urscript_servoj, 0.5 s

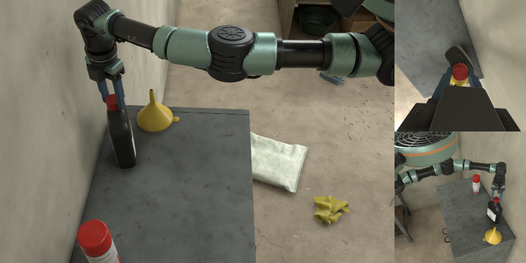R joints 33 93 98 42 82 87 89, 405 -469 220, 0 0 -100, 29 -96 0, 39. Torso joints 746. Camera 703 183 910, -43 -48 -76, -74 67 0
servoj([0.5754, 1.6189, 1.7147, 0.7280, 1.4294, 1.5106, 1.5518])
rq_move(132)
set_torso([0.746])

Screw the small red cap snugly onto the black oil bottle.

servoj([0.5754, 1.6031, 1.6903, 0.7263, 1.4587, 1.5160, 2.6700])
rq_move(163)
